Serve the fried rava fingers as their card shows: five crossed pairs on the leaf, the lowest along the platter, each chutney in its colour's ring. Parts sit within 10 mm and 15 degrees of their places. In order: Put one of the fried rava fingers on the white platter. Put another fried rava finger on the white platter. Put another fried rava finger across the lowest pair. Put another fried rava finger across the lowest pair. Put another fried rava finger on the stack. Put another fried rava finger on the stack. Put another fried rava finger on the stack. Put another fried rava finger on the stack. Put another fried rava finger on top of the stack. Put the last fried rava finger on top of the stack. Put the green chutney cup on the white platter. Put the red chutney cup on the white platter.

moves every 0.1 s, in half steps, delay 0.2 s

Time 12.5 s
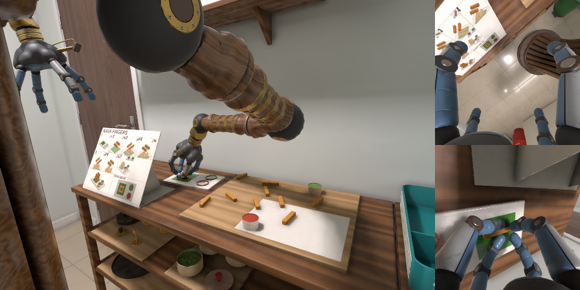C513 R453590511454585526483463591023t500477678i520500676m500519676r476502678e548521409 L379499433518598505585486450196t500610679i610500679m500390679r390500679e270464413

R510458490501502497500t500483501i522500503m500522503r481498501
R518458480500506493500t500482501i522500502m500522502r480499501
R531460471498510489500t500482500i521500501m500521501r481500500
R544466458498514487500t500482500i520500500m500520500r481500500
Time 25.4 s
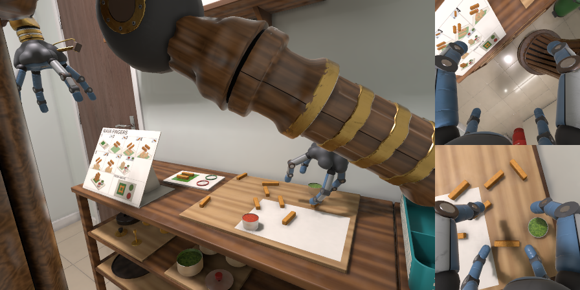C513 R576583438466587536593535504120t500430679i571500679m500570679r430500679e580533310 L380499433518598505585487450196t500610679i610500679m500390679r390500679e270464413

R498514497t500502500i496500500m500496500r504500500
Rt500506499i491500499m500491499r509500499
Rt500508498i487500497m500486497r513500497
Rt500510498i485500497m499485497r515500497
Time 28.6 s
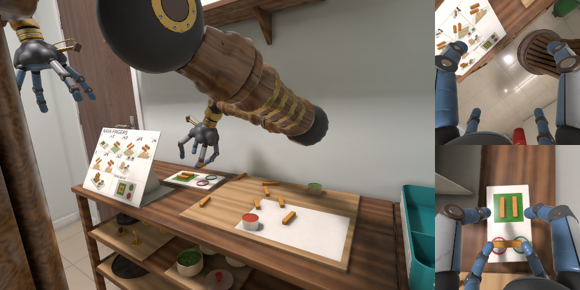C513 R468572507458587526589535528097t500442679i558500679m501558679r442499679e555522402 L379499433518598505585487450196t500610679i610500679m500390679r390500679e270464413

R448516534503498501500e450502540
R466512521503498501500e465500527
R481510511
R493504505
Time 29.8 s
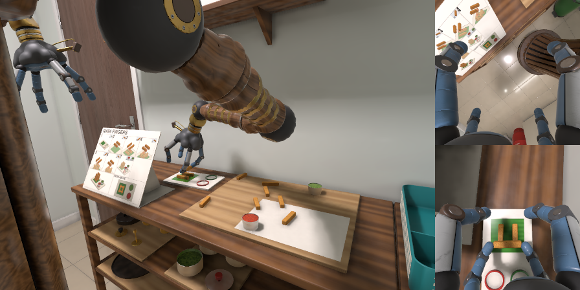C513 R454580516457587525588535531097t500442679i558500679m500558679r441500679e543524412 L379499433518598505585486450196t500610679i610500679m500390679r390500679e270464413

R502510499t500492500i509500500m496505499r496503499
R501504497t500488500i513500500m496511499r490503499
Rm497512500r489503499
Ri506500500m499511500r490501500
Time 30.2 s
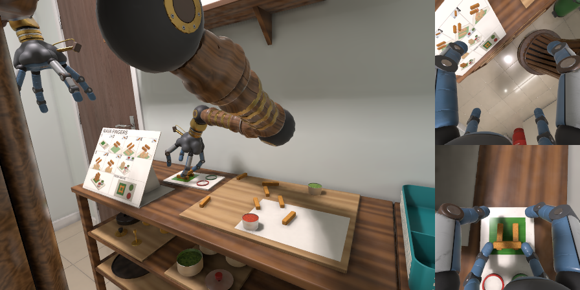C513 R455583516457587525588535531108t500435679i564500679m498563678r438501679e542525411 L379499433518598505585486450196t500610679i610500679m500390679r390500679e270464413

R502496499m503505501r495498501
R502492499t500498500i502500500r497497501
R501480497t500497500i503500500m503501500
R502468496t500498500i502500500
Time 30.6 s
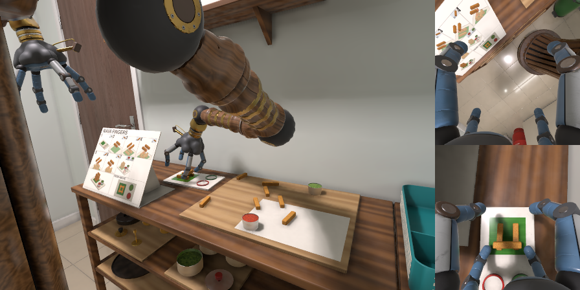C513 R455583516457587525588535531123t500430679i570500679m499572679r428501679e542525411 L379499433518598505585486450196t500610679i610500679m500390679r390500679e270464413

R505462489e511482505
R507464478500498500500e518484498
R513476462e523498484
R517488447500496500500e531508471
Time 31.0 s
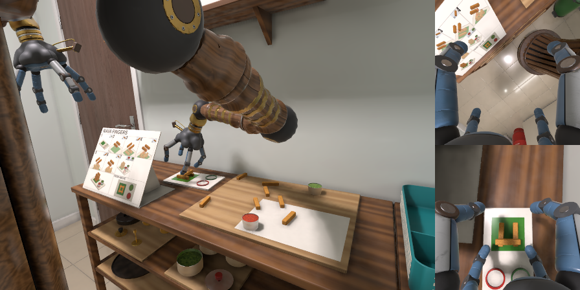C513 R455576514457587525588535531125t500428679i572500679m500573679r428500679e545522411 L379499433518598505585486450196t500610679i610500679m500390679r390500679e270464413

R525492427e540512460
R531488411497496499500e549514447
R534488404497494499500e550516442
R532494402497494499500e547516438
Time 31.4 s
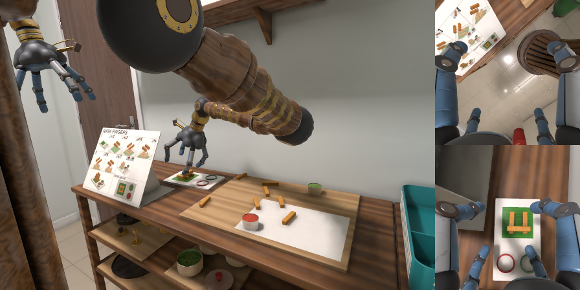C513 R460573499457587524588534533126t500428679i572500679m500573679r428500679e555525401 L379499433518598505585486450196t500610679i610500679m500390679r390500679e270464413

R531498404497494499500e543516436
R532500405497492499500e541514436
R532504405497492499500e538514432
R534508404496494498500e536514429
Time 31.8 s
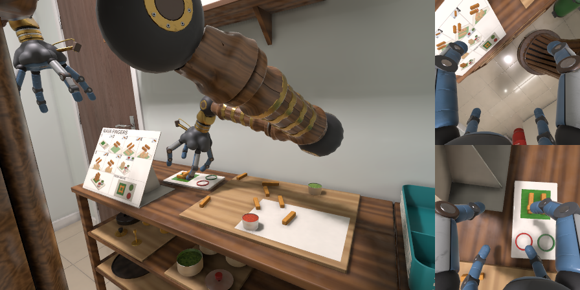C513 R467573478457587522587534537126t500428679i572500679m500573679r428500679e566529385 L379499433518598505585486450196t500610679i610500679m500390679r390500679e270464413

R534510404496494498500e532514427
R533512407497494499500e530514424
R528514420497494499500e524512433
R520516438e515508448
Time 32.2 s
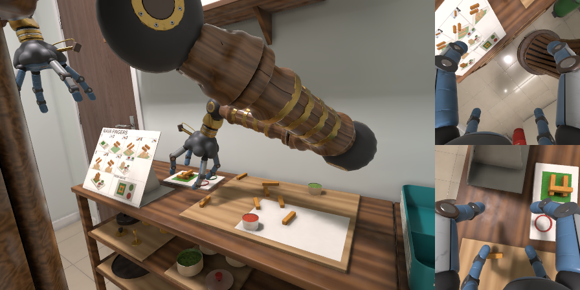C513 R474575458457588520585533540126t500428679i572500679m500573679r428500679e573532367 L379499433518598505585486450196t500610679i610500679m500390679r390500679e270464413

R512514458
R509510474497498499500
R505506487
hold
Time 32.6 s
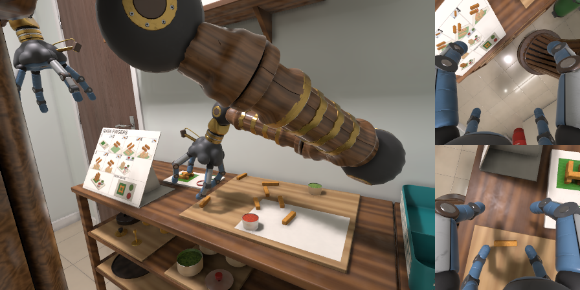C513 R477578448456588519585533541126t500428679i572500679m500573679r428500679e576534358 L380499433518598505585486450196t500610679i610500679m500390679r390500679e270464413

hold
hold
hold
hold
hold
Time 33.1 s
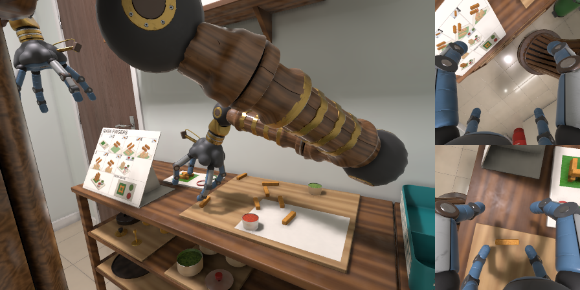C513 R478578448456588518585533541126t500428679i572500679m500573679r428500679e576534358 L380499433518598505585486450196t500610679i610500679m500390679r390500679e270464413

R503500498
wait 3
R499516498
R499532498t500503500i497500500m500497500r503500500
R501536497t500508500i492500500m500491500r508500500
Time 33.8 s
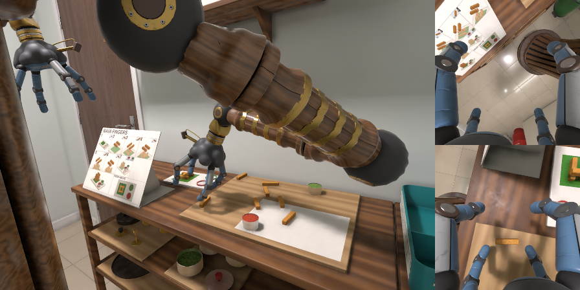C513 R478579448457588518585533541126t500428679i572500679m500573679r428500679e576535357 L380499433518598505585486450196t500610679i610500679m500390679r390500679e270464413

R501532497t500512500i488500500m500488500r512500500
R501522497t500511500i488500500m500488500r512500500
R501514497t500503499i495500499m500495499r505500499
Rt500501500i499500500m500499500r502500500
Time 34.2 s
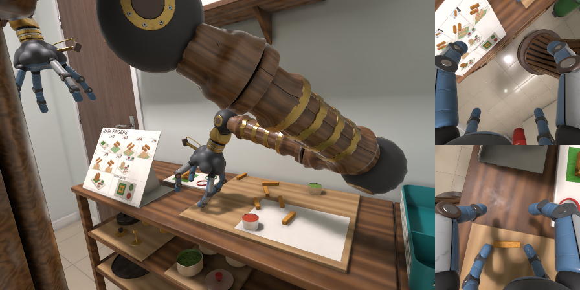C513 R478586447456588518585534541108t500437679i564500679m500564679r436500679e574538355 L380499433518598505585486450196t500610679i610500679m500390679r390500679e270464413

Rt500502500i498500500m500498500r503500500
R501500497t500507499i492500499m500492499r509500499
R500496500t500511498i485500497m500486498r515500497
R496482505500502500500t500510497i485500496m499485497r515501496e504488517
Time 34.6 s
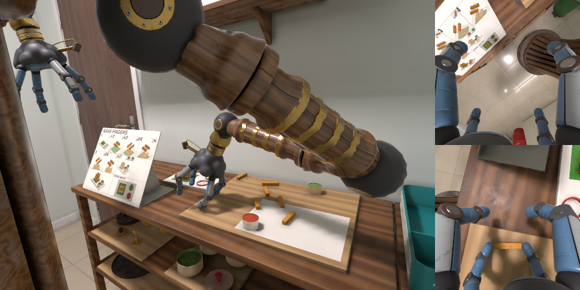C513 R478588447456588518585533541100t500441679i560500679m500561678r440499679e574538355 L380499433518598505585486450196t500610679i610500679m500390679r390500679e270464413

R493466515t500496501i505500501m498501501r498503500
R487458531m495503501r494505501
R478460546500502500500i511500503m494504502r493506502
R469464565500504500500r496504501
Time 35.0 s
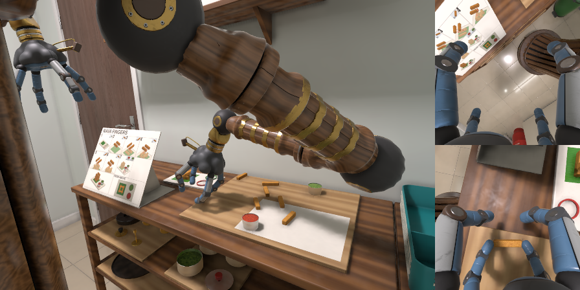C513 R477583450457588518585533541090t500447678i550500677m503556678r445497678e574535361 L380499433518598505585487450196t500610679i610500679m500390679r390500679e270464413

R464466578502504499500m497500500e472478590
R461472585503504501500r501502500e468474590
R461478585503504501500m499498499r502502500e463476584
R461482585503504501500r503501499e457480578
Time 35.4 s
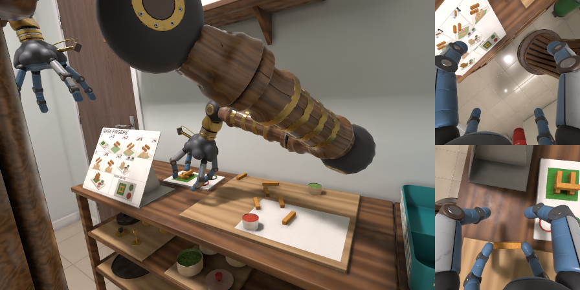C513 R470575466458589519586533539099t500442679i558500679m499560680r438501679e568530380 L380499433518598505585487450196t500610679i610500679m500390679r390500679e270464413

R461486585503506501500m499497499r504501499e455482575
R464492585503506501500m499497499r505501499e452482572
R464496585503504501500m499497499e449482567
R464502585503504501500m500496500r505501500e444484563
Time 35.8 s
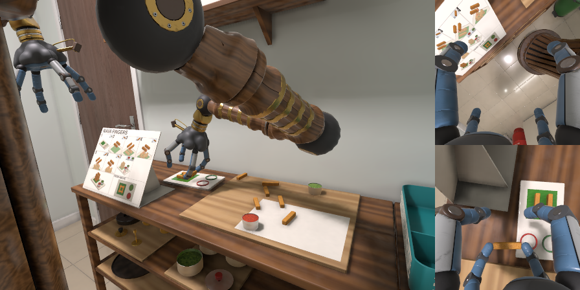C513 R461572485458589520587533536099t500442679i558500679m499560679r439501679e558525397 L379499433518598505585487450196t500610679i610500679m500390679r390500679e270464413

R464508585503506501500e440486561
R464510585503506501500m499496500e439484559
R465512583503506501500r504501499e436484556
R470514569m498496499r504501499e441488545
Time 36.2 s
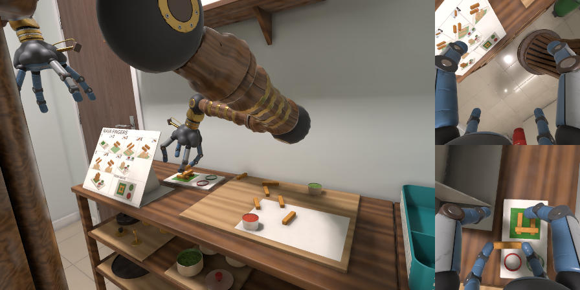C513 R452573505458589521588534533098t500442679i558500679m501559679r441500679e545521411 L379499433518598505585487450196t500610679i610500679m500390679r390500679e270464413

R479516554504504499500
R488514535
R495510521r504502499
R500504507m497496499
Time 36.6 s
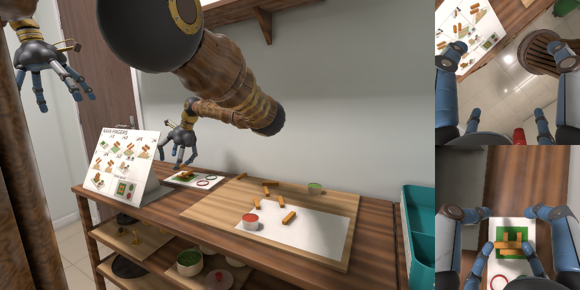C513 R446576519459589522589534531097t500442679i558500679m501558679r442499679e535519419 L379499433518598505585487450196t500610679i610500679m500390679r390500679e270464413

hold
hold
R502498499r503503499
R502506499
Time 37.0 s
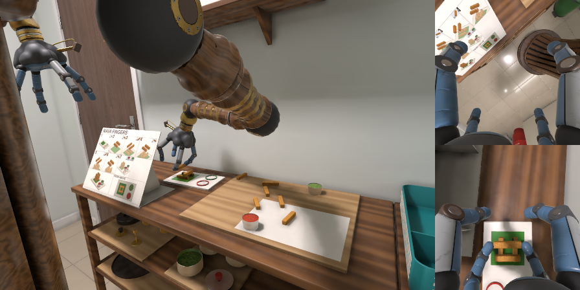C513 R445577521459588523589533531097t500442679i558500679m501558679r442499679e534519419 L379499433518598505585486450196t500610679i610500679m500390679r390500679e270464413

R503520498
R503528498m496497500
R502524496r504504500
R502514496t500495500i506500500m496502500r498504500
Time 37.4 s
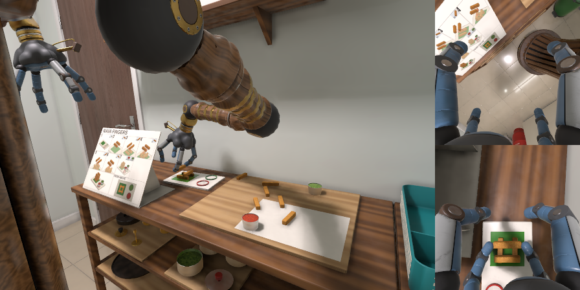C513 R445580521459588523589533531097t500442679i558500679m501558679r442499678e534521419 L379499433518598505585486450196t500610679i610500679m500390679r390500679e270464413

R503506498t500489500i511500500m497509500r491504500
R502502499t500489500i512500500m497512499r488503500
R501502497t500492500m498512499r488502500
R501498497m501507500r493499500
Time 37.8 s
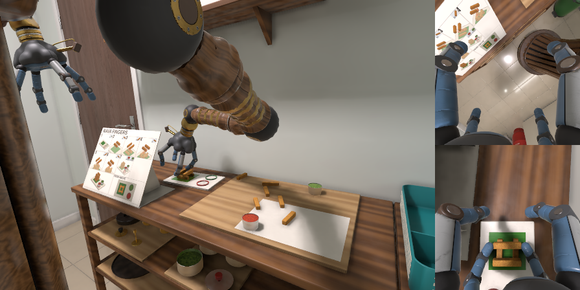C513 R446584521459588523589533531109t500435679i564500679m498563679r437502679e533523418 L379499433518598505585486450196t500610679i610500679m500390679r390500679e270464413

Rm503502500r498498500
R502486496m503499500r501497500
R502474496e503482508
R505462497t500505500i495500500m501495500r505499500
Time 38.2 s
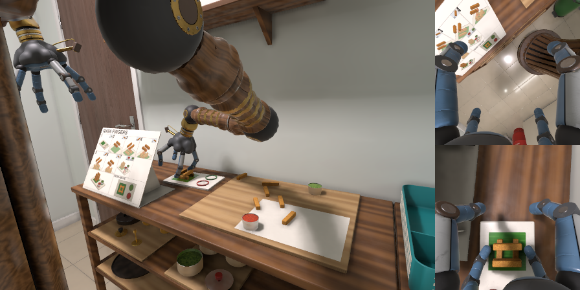C513 R446584521459588523589533531123t500430679i570500679m499572679r428501679e533523418 L379499433518598505585486450196t500610679i610500679m500390679r390500679e270464413

R510458490501500497500t500511500i489500500m500490500r510500500
R521458481502498496500t500512500i488500500m500488500r512500500
R538458471504496495500t500512500i488500500m500488500r512500500
R557462459506494491500t500512500i488500500m500488500r512500500e552484476
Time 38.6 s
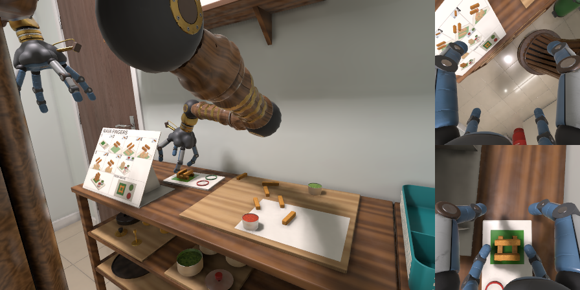C513 R447576520460589524590532531109t500436679i564500679m500565679r435500679e537518418 L379499433518598505585486450196t500610679i610500679m500390679r390500679e270464413

R570466447506494488500t500512500i488500500m500489500r512500500e565482465
R581470437507492485500t500512500i488500500m500489500r512500500e570486454
R584472435507492485500t500512500i488500500m500489500r512500500e568486451
R582478436507492485500t500512500i487500500m500489500r512500500e566486447
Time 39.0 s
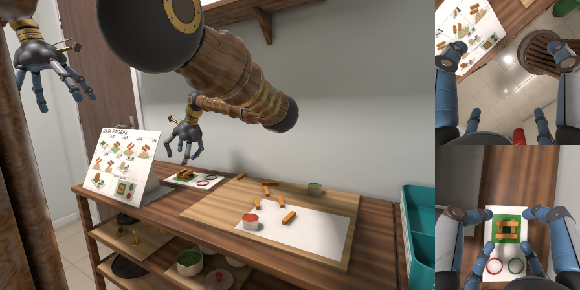C513 R460568511466590527590523536081t500451679i550500679m500552679r449500679e552516409 L380499433518598505585486450196t500610679i610500679m500390679r390500679e270464413

R583482438507492485500t500505500i494500500m500489500r511500500e562488445
R584486435506492484500t500504500i494500500m500496500r505500500e560486442
R584488435506492484500m500495500r504500500e558488436
R584492435506492484500t500502499i496500499m500498499r503500499e554488434
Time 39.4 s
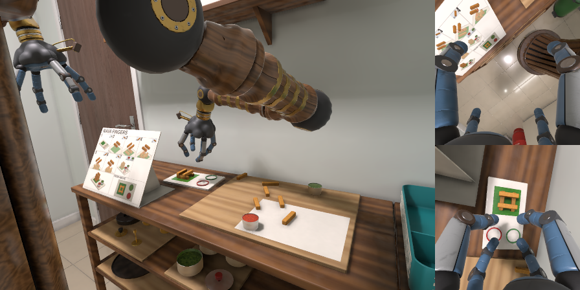C513 R479564497475591532590510542057t500463679i538500679m500539679r462500679e567513395 L379499433518598505585486450196t500610679i610500679m500390679r390500679e270464413

R583494438507492485500t500505498i492500497m500493498r508500497e552490428
R583498438507492485500t500501500i499500500m500501500r501500500e550488424
R584502435507492485500t500503499i496500498m500496499r504500498e547490419
R584504435506492484500t500498501i503500501m500501501r497500501e543492414
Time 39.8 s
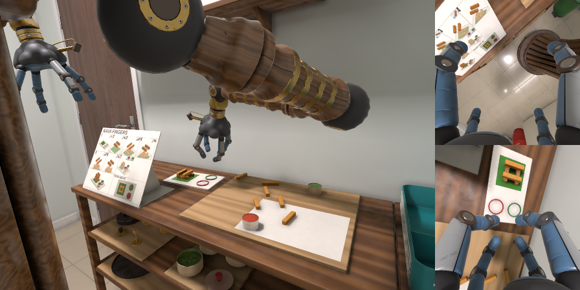C513 R497562484483592537588497548049t500467678i532500678m500535678r467500678e579511378 L379499433518598505585486450196t500610679i610500679m500390679r390500679e270464413

R583506438506492484500i503500501r498500501e538492413
R583510438507492485500e532492410
R583514438507492485500e530494402
R582516436509492484500e525494398
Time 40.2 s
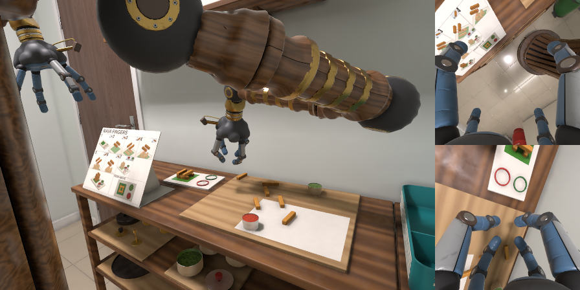C513 R516563470492591542583484553050t500466678i534500678m500535678r466500678e588510357 L380499433518598505585486450196t500610679i610500679m500390679r390500679e270464413

R582518436509492484500e518494395
R576518441507494485500e512494404
R564518451505496489500e506496421
R546518464504496492500e501498441
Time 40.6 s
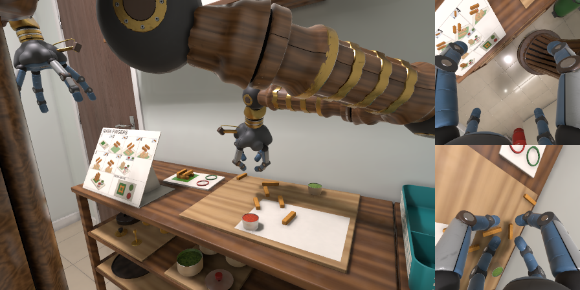C513 R534567457499588548577470556050t500465679i535500679m500535678r465500679e592508334 L380499433518598505585486450196t500610679i610500679m500390679r390500679e270464413

R529514478503498493500e499500464
R515508487
hold
hold
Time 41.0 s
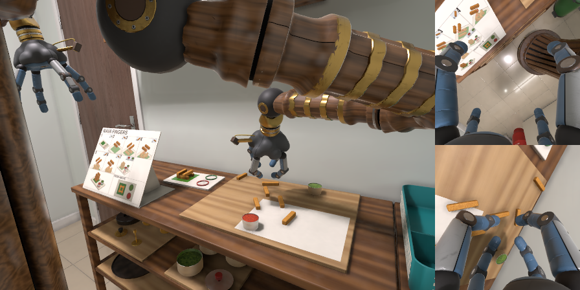C513 R544570450503586550574464557050t500465679i535500679m500535678r465500679e592508324 L380499433518598505585486450196t500610679i610500679m500390679r390500679e270464413

hold
hold
R499498498500498500500
hold
hold
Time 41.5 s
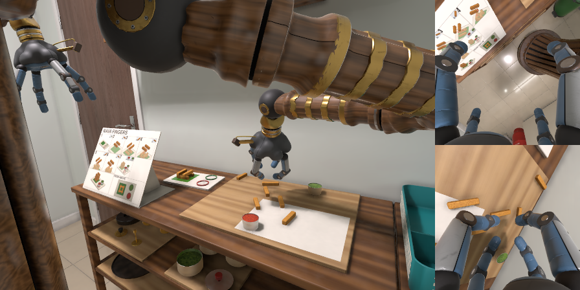C513 R544571450503587550574465557050t500465679i535500679m500535678r465500679e592508324 L380499433518598505585487450196t500610679i610500679m500390679r390500679e270464413

R500522514
R500546532
R500558542
R501558540t500502500i497500500m500498500r503500500e489532537
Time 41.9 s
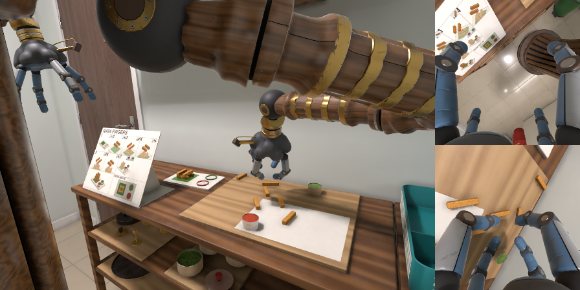C513 R544574452503587550574465558050t500465679i535500679m500535678r465500679e591512327 L380499433518598505585487450196t500610679i610500679m500390679r390500679e270464413

R500552529t500508500i492500500m500493500r508500500e489528530
R500544517t500511500i488500500m500489500r512500500e490526517
R498532508t500511500i489500500m500489500r511500500e491520508
R501520502t500505500i494500500m500495500r506500500e495512503
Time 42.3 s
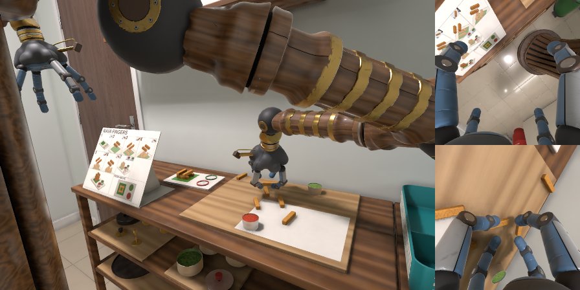C513 R544587460503587549574465558043t500470679i531500679m500532679r469500679e589518333 L380499433518598505585487450196t500610679i610500679m500390679r390500679e270464413

R499508498t500503500i496500500m500495500r503500500e497506502
R501502497t500501499i496500498m500497499r504500498
Rt500504498i492500496m500493497r508499496
R499496498t500505497i491500495m500492496r510499495
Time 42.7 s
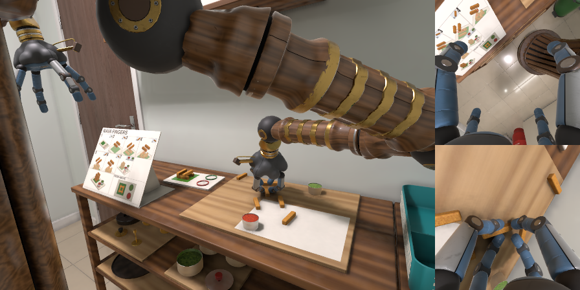C513 R544591461503587550574465558027t500478679i523500679m500524679r477501679e588519333 L380499433518598505585487450196t500610679i610500679m500390679r390500679e270464413

R492480503500498500500t500506497i492500496m500493496
R482464510500494500500t500505498i497500499m500497499r505497498
R468454517500490500500t500502499i503500502m500503501r501496500
R452450526500484500500r501495500e508468548
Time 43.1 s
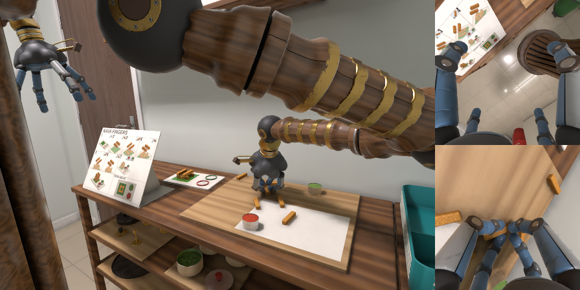C513 R543588462502587550573465558017t500479677i513500674m500516675r481503677e589518335 L380499433518598505585487450196t500610679i610500679m500390679r390500679e270464413

R435454535500476500500t500502499e507464566
R420458543500472500500e500470578
R415464546500470500500e492474583
R414468547500470500500e487476584
